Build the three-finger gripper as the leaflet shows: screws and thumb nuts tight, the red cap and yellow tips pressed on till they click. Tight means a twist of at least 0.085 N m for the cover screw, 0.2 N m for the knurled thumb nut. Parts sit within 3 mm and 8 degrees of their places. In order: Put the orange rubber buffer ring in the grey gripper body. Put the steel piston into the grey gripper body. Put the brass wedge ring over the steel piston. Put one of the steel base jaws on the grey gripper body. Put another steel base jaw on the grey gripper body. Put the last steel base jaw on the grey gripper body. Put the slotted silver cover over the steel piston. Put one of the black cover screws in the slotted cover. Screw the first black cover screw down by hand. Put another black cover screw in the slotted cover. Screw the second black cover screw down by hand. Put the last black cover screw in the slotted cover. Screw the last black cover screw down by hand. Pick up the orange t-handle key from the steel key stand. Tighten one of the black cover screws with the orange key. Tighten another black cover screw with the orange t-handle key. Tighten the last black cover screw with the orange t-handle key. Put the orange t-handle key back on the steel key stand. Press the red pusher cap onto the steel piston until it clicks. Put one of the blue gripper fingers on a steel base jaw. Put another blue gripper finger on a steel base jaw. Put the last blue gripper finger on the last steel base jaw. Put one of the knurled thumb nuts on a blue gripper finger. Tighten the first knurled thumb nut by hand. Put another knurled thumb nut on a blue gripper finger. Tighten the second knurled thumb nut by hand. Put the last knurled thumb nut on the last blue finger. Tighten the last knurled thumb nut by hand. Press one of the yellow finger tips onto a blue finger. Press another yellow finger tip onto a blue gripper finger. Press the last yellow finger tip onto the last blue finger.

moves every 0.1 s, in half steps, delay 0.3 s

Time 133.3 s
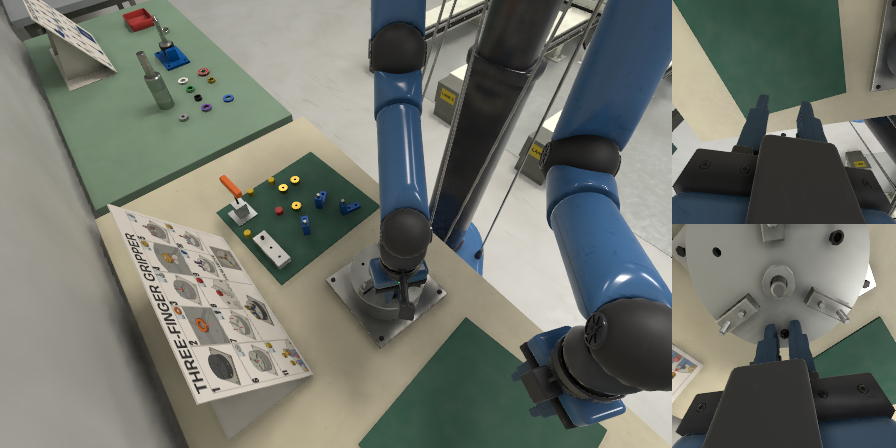C555 R524669327500600500597500523015e525583402 L564637276500600500474500596035e589598350

R500498500500394500500
R500498500500392500500
R500500500498390499500
R500500500498390499500
R500500500500392500500
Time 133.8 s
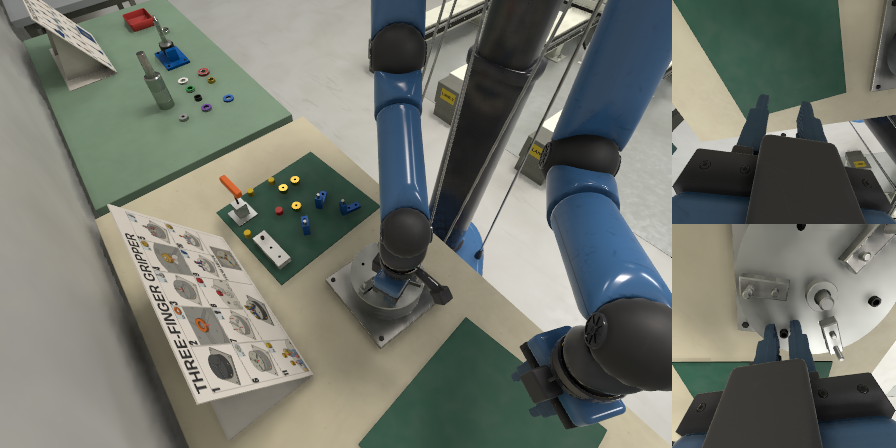C555 R524669327500600500538500592015e525583403 L564637276500600500474500596035e589598350

R500498500500392500500
R500498500498392499500
R501500503498392499500
R500500500500392500500
R500498500500392500500
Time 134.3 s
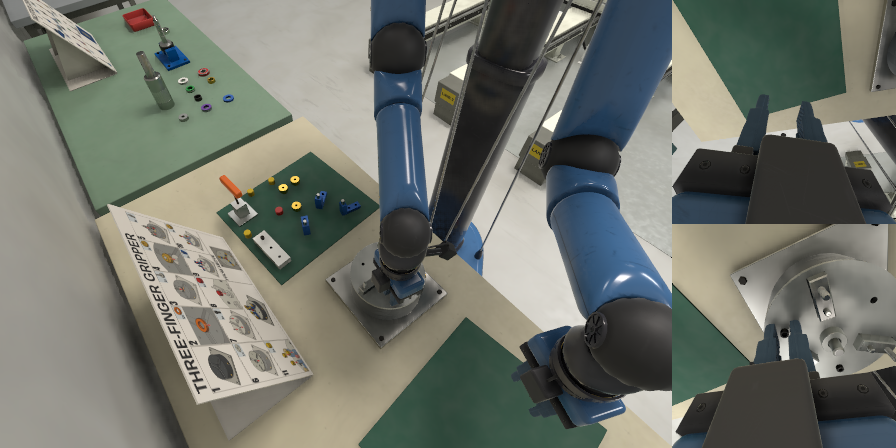C555 R524669327501600500439501579015e525584403 L564637276500600500474500596035e589598350

R500498500500392500500
R499502502500392500500
R500500500498392499500
R500498500498392499500
R499498502500392500500
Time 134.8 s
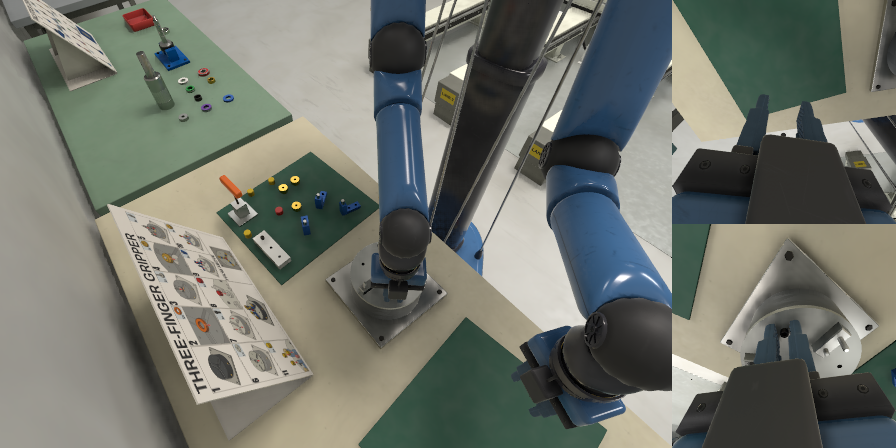C555 R524669327501600501400501498015e525583402 L564637276500600500474500596035e589598350

R499500502500392500500
R502500501498392499500
R501498498498390499500
R500500500499390502500
R500500500499392502500
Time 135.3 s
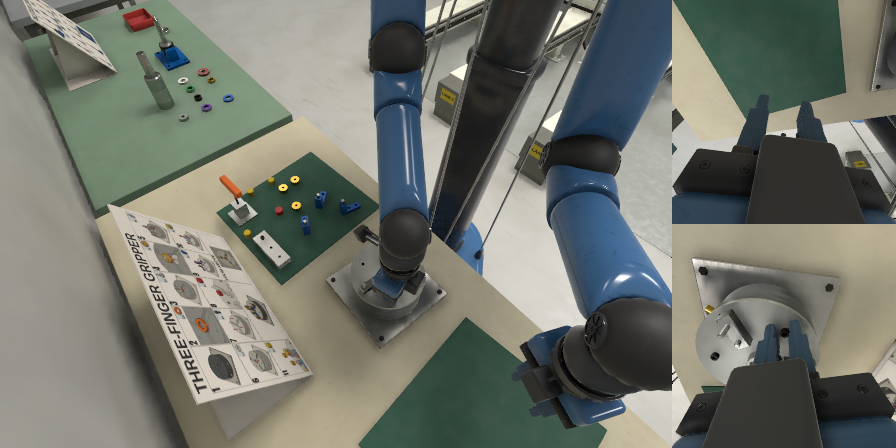C555 R524669328501600501451501413015e525583402 L564637276500600500474500596035e589598350

R502500501498392499500
R500498500499392497500
R499500502500392500500
R500500500500392500500
R500500500500400500500
